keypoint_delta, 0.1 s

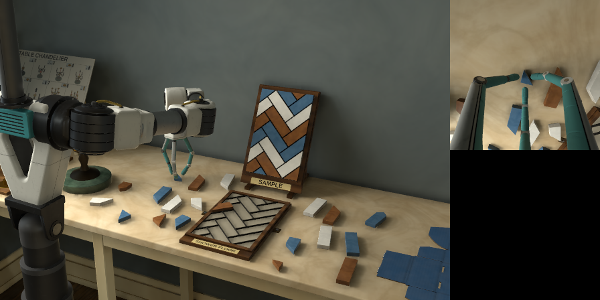R -176 888 1917, 0 100 0, 81 0 -58, 31, tips 0 -22 199, 19 11 199, -18 11 199. Base. Camera 916, 0 38 92, 100 0 0

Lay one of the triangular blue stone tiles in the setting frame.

R501501498497499504504499499t500500500i500500500m500500500 B500500500
